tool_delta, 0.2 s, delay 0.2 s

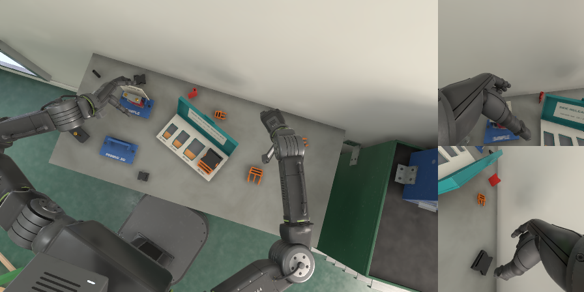R 195 937 223, 29 94 19, -54 -1 84, 46, tips 13 -1 104, 13 80 105, 5 37 62, -8 34 56, -18 33 50. L -251 850 277, 58 81 -4, -6 0 -100, 81, tips 13 10 103, 18 -89 104, 3 -90 105, -11 -90 102, -24 -88 86. Base. Camera 1911, 2 99 15, 100 -2 0

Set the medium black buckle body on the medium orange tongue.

R508497594495489488501t500499500i500500500m500500500r500500500l500500500 L500500500 B500500500
